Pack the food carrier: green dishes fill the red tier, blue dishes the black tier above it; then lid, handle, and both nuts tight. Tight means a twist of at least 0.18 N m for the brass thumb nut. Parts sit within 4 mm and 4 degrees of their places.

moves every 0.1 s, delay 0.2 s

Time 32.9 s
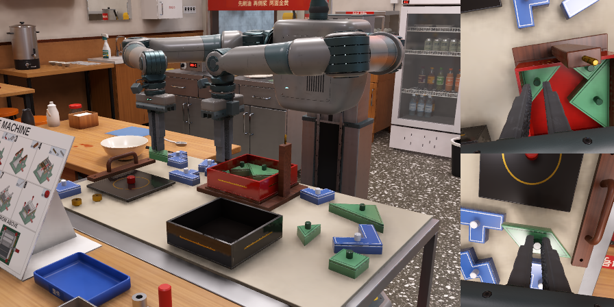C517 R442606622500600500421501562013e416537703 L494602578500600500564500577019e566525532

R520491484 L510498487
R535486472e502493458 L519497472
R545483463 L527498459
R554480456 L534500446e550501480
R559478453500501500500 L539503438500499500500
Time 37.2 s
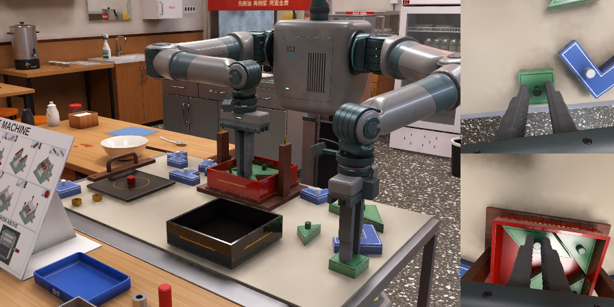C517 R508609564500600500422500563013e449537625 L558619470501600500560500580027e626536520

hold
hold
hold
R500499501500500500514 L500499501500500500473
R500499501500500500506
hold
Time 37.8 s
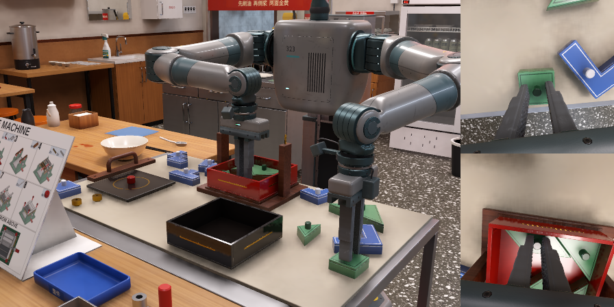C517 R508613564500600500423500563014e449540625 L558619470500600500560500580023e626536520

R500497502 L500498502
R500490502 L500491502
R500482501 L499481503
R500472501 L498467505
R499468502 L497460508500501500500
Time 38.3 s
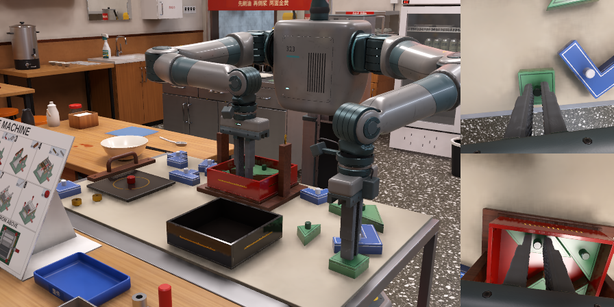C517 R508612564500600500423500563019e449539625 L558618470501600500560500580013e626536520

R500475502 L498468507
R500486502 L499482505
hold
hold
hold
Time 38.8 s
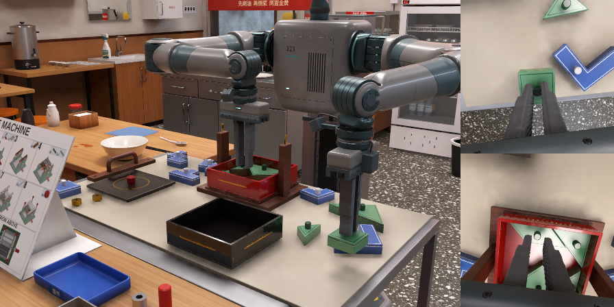C517 R508602564500600500423500563019e449533625 L557606472500600499561500579013e628531520

R495498505500500500508 L495496512500502500500
R489496510 L490493524500504500500
R479494519 L483490539500507500500
R469494528 L477488551500509500500
R458499537 L472486562500511500500
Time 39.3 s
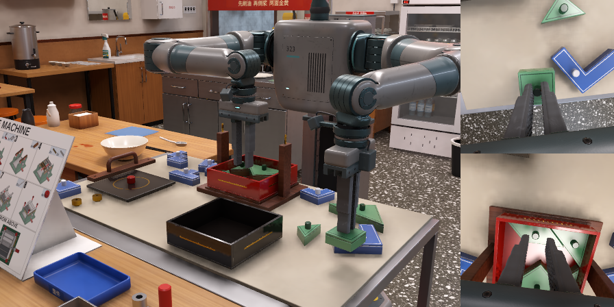C517 R506601566500600500422500563027e446533628 L555605476500600500563500578013e629530520

R449504544 L469485568501512500500e489493499
R445509548 L468484570501513500500e486491499
R443511550 L468484571501513500500e481489499
R444512550e466506563 L468485571501513500500
R444512550e470506565 L468485571501513500500
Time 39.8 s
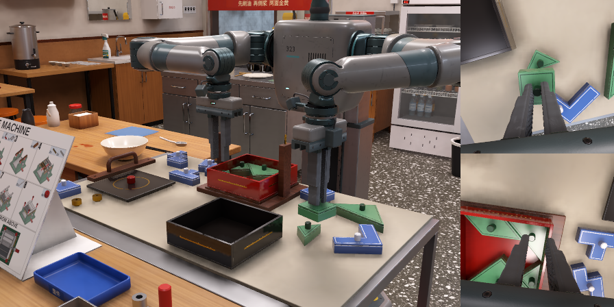C517 R489602580500600499423500563027e433534645 L544600500500600499574500567013e627527520

R444511549e474503566 L468485571501513500500
R445511548 L468484571501513500500
R450510544 L467484572501513500500
R457508538 L468484571501513500500
R469506528 L468485571501513500500
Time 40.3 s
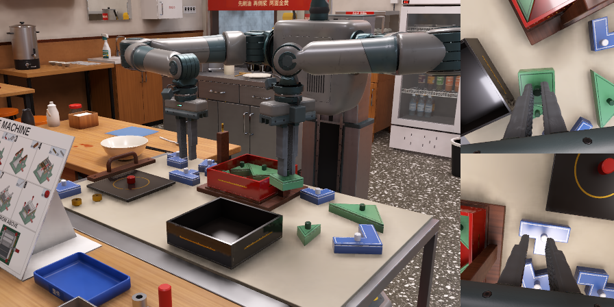C517 R463608603500600500422500563027e419536680 L529594533500600499587500550013e611521520

R479504519 L469486570501512500500
R490502510 L469486570501512500500e442487513
R496500504 L469487569501513500500
L471493565500512501500
L475503559501511501500
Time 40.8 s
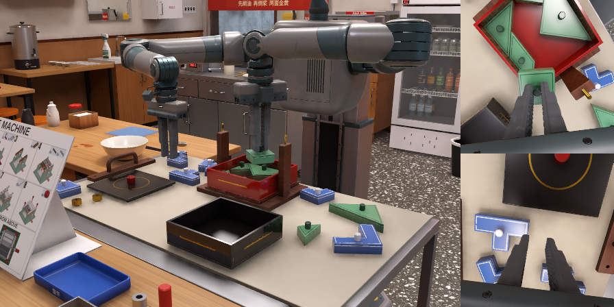C517 R451610613500600500422500563027e417538691 L516588564500600500595500533013e587516525

L481518547501508501500
L487530533501506500500
L493531518
L498525508
L500513502500501501500
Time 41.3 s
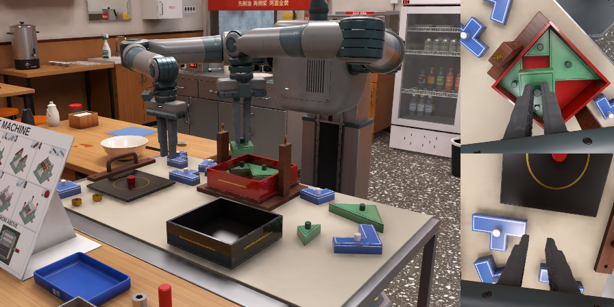C517 R451610614500600500423500563027e417538691 L506593585500600500598500520013e570520531

hold
hold
hold
hold
hold
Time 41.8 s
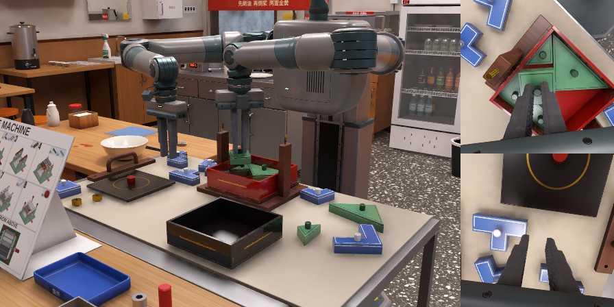C517 R451610614500600500423500563027e417537691 L505598586500600500598500518013e569523531

L502499500
R502499499 L503500499
hold
hold
R502499500 L502499500
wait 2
L502499500
L503501501
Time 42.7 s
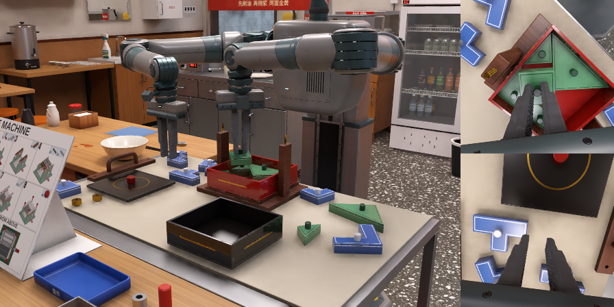C517 R451610613500600500423500563027e417538691 L506599586500600500598500518013e570523531

L503502501
L502505501
L501512500e497506501
L501520500
L501520500
L502516500
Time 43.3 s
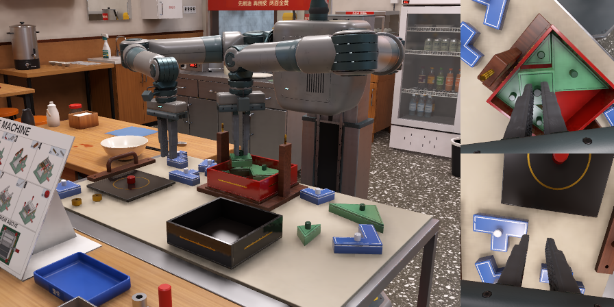C517 R451610613500600500423500563027e417537691 L506602586500600500598500518013e569525530

L502513500
L502514501
L501515501
L501513501
hold
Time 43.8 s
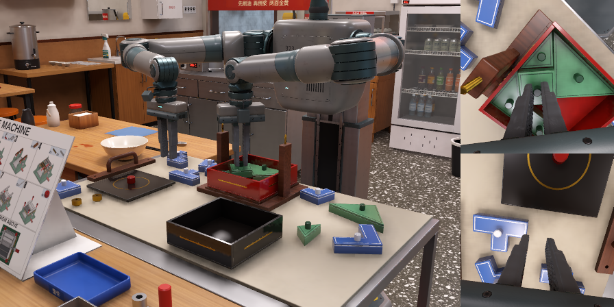C517 R451610613500600500423500563027e417537690 L506610586500600500598500518013e569530530

L502503501
hold
hold
hold
hold
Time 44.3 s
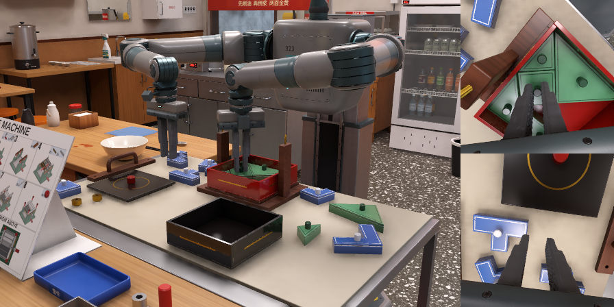C517 R451610613500600500423500563027e417537691 L506613586500600500598500518013e568531530

R505497497 L501499500500501500515
R510495493 L501498500500501500514
R520492486
R527493480
R531501477 L502494500
R529510478 L502486499
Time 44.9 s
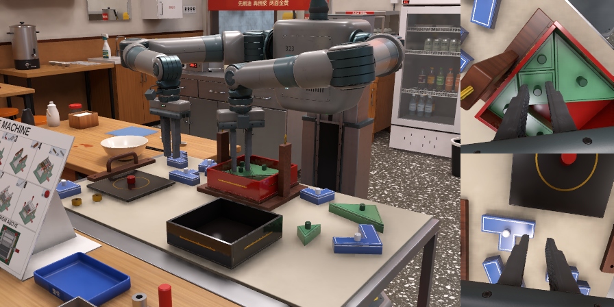C517 R455609610500600500423500563027e417537687 L506612586500600500598500517027e568531530

R523515484 L503472496
R515514490 L506462490500499500500
R508509496 L512462476
L519471462500499500500
L526486448500498500500e550492483
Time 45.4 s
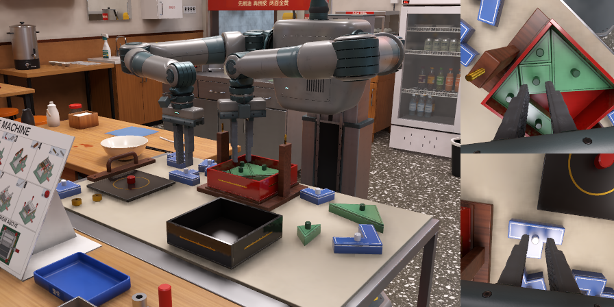C517 R465613602500600501423500563027e420540674 L507603584500600500598500518027e570526530

Re500498499 L530500438
L533508432500498500500
R501499500 L533511431500498500500
L533512431
L533513431499498500500
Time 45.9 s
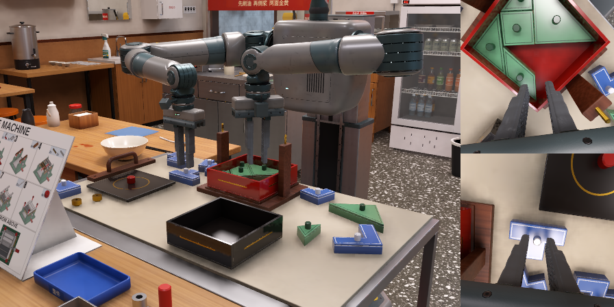C517 R465614602500600500423500563027e420540674 L518600560500600500598500520027e591523523

L533513431499498500500e547510496
L533513431499498500500e543509498
L533512431499498500500e537506500
L532512433499498500500
L529514440
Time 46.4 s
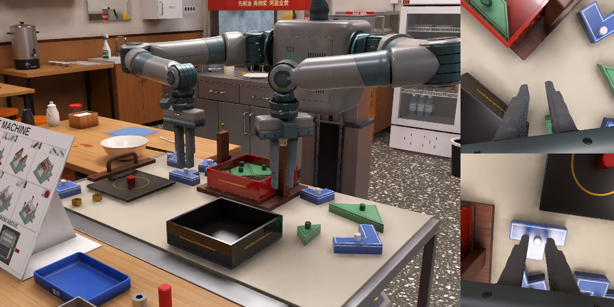C517 R465614602500600500423500563027e420540674 L532605529500600501597500523027e614528519

L523516450499498500500
L517516465
L511514477
hold
L502503496
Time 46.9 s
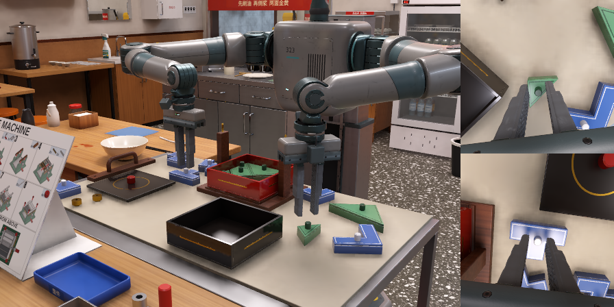C517 R465614602500600500423500563027e420540674 L542613505500600501597500525027e626533520

hold
hold
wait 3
R500499502 L499498502
L499498503
hold
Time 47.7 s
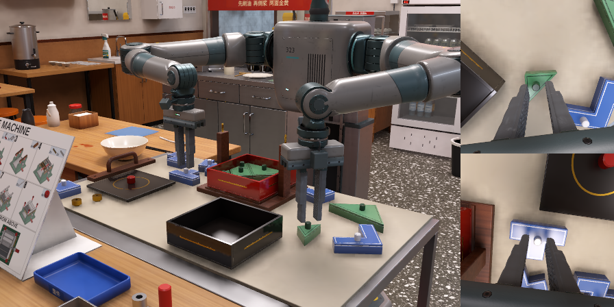C517 R465614602500600500423500563027e420540674 L543614504500600500597500525027e626533520

hold
L500499501
hold
L500500501
L500503500
L500507500500501499500
L500511500
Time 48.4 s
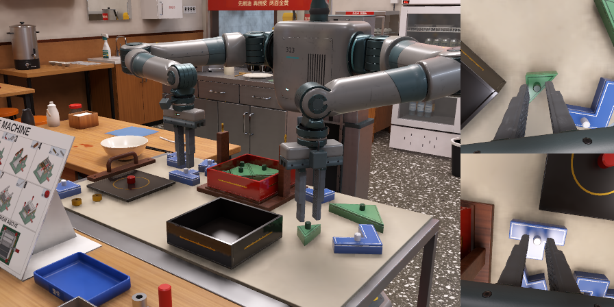C517 R465614602500600500423500563027e420540674 L542614504500600500597500525027e626533520

L500512501
L500509501
R500499501
hold
hold
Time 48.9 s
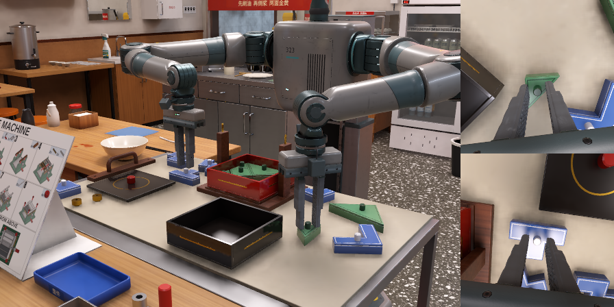C517 R465614602500600500423500563027e420540674 L542619504501600500597499525027e625535519

L501499501500500501473
L501500500
hold
L500498501
L500491501
L500481502
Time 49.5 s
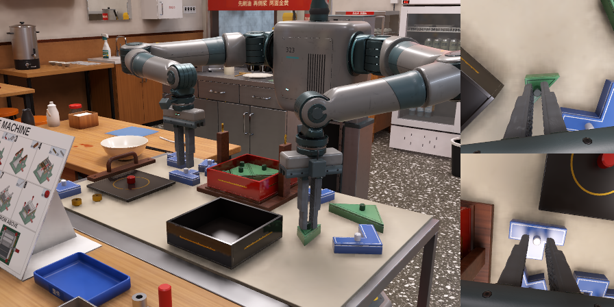C517 R465614602500600500423500563027e420540674 L542619504500600500597500525013e625536520

L498468506500503500500
L497460509500505500500
L497468509500505499500
hold
hold
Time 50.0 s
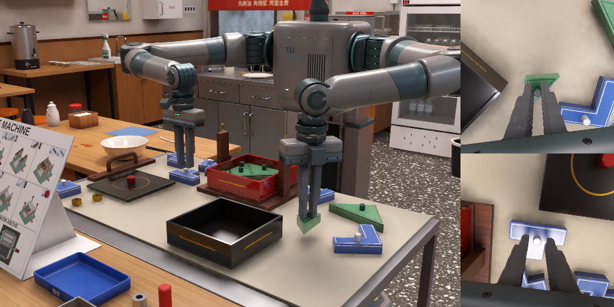C517 R465614602500600500423500563027e420540674 L542610505499600500598501522013e626532520

hold
hold
hold
hold
L496495511500507500500e496494500
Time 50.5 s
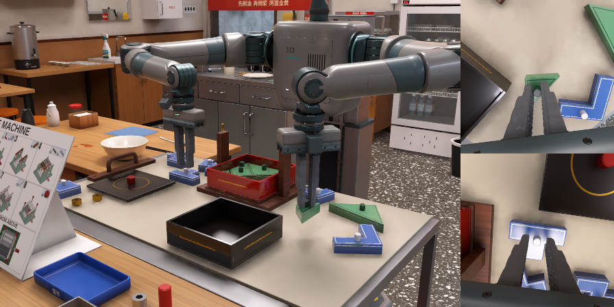C517 R465614602500600500423500563027e420540674 L541606507500600500598500520013e625530520

L490490523500515500500
L482484539500526500500
L476479552500535500500
L471476562500542500500
L469474568500545500500
L468473571501546500500
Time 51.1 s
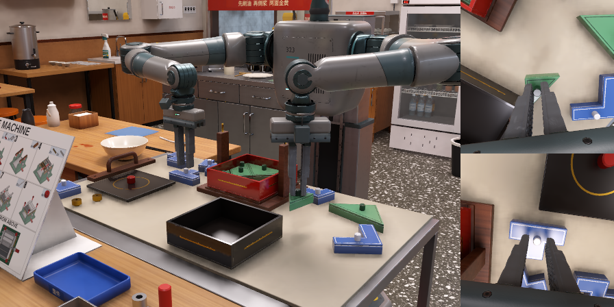C517 R465614602500600500423500563027e420540674 L536602517500600500600500494013e621527520

L469473571501547500500e453484504
L468473571501547500500e450483506
L469475570501547500500e446485509
L470484567500545500500e445491511
L473496561500541500500e447499512
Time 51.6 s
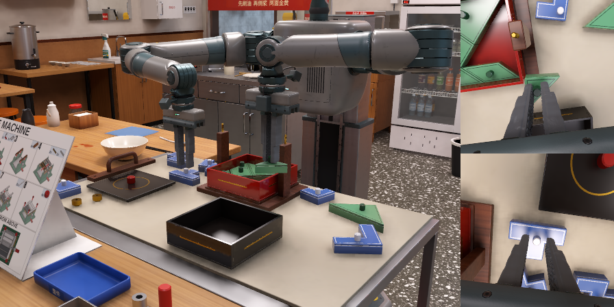C517 R465614602500600500423500563027e420540674 L523591547500600500572500431013e604520521

L478514549500533500500e457511509
L484528536501524501500e467520507
L492532521501514501500e480522504
L497526510e491518501
L501515504e497512500
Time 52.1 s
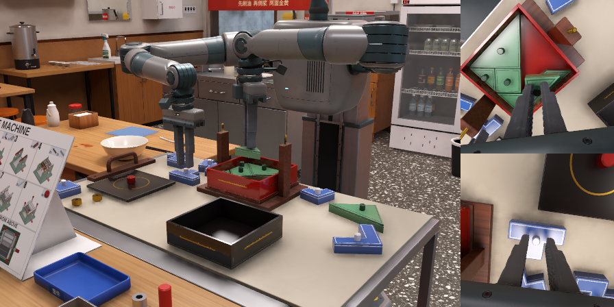C517 R465614603500600500423500563027e420540674 L512592571500600499524499403013e583520525

L501506501e499505500
L501501501500500500500
hold
hold
hold
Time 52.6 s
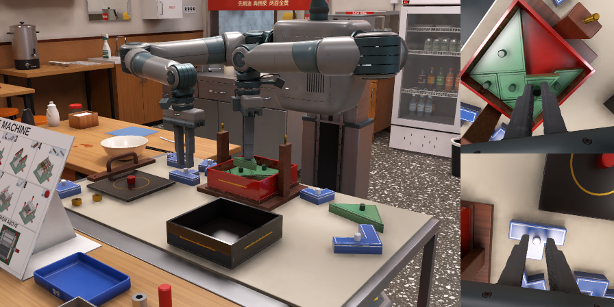C517 R465614602500600500423500563027e420540674 L511599574500600500518500402013e581525526

hold
L502499500
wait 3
L501502500
L501506500
L501515500
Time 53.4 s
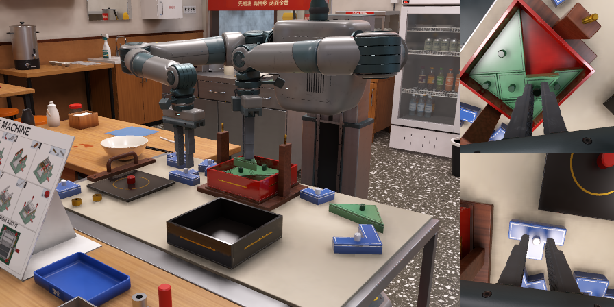C517 R465614602500600500423500563027e420540674 L511599574500600500518500402013e581525526

L501522500
L500526501
L499526501
L499522501
L498517501
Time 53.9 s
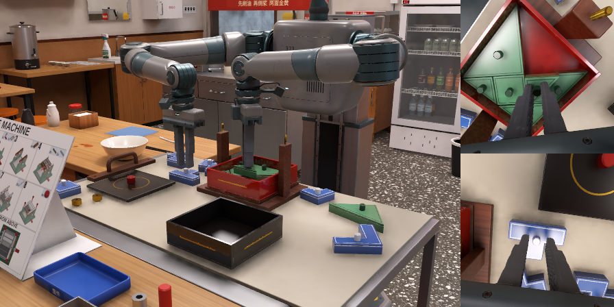C517 R465614602500600500423500563027e420540674 L511606574500600500518500402013e580529526

L500510501
L500504501
hold
hold
L501499501500500500514
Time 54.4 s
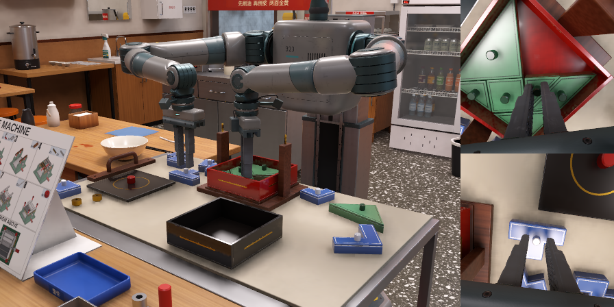C517 R465614602500600500423500563027e420540674 L510613574500600500518500402013e579534526

L501499501500500500506
hold
L501497500
L501492500
L501485499500499500500
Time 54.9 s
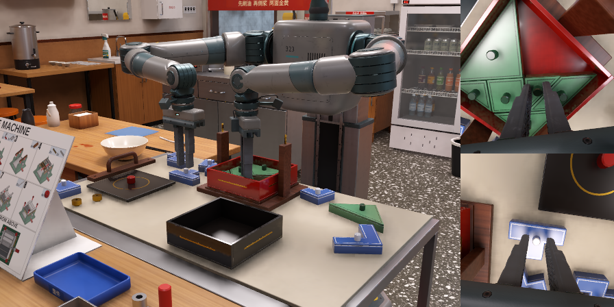C517 R465614602500600500423500563027e420540674 L510613574500600500518500402019e579534526

L504472496500496500500
L508461491500490500500
L516462481500478500500e524475494
L524471470500466500500
L532488461500455500500
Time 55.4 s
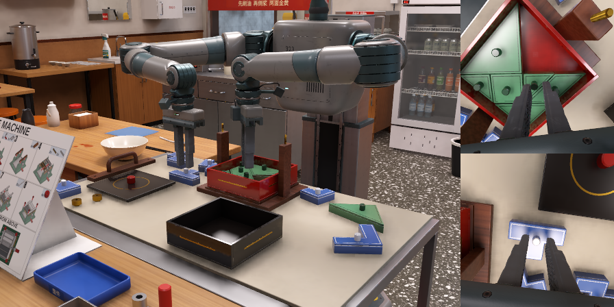C517 R465614602500600500423500563027e420540674 L511603572500600500525500403019e581529525

L538500456500448500500
L543508456501444500500
L546510458500443500500e558505493
L548510461500443500500
L549510464500442500500
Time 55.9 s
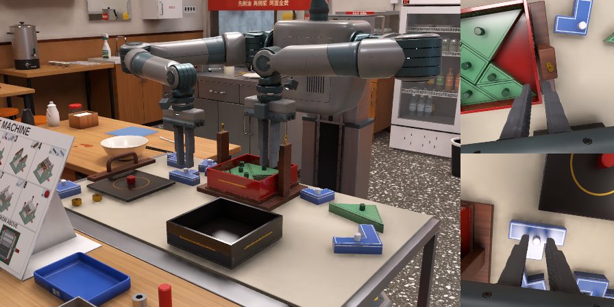C517 R465614602500600500423500563027e420540674 L526600554500600500582500443019e601525521

L552510468500442500500
L554511471500442499500
L555510474500443499500e560506507
L556510477500443499500e559505511
L559509480500442500500e561504515
